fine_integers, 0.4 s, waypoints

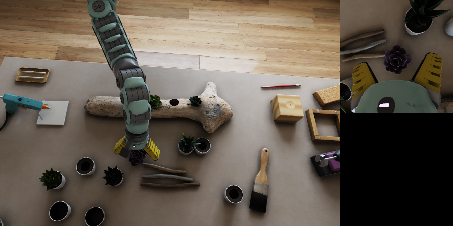R 536 489 56, 32 26 -91, 62 -78 -1, 87. Camera 613 692 812, -31 -29 -90, -74 67 4
53550,48854,5601,-27728,-9696,-5950,8699

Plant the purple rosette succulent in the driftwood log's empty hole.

53735,49160,4200,-27669,-9710,-5988,8700
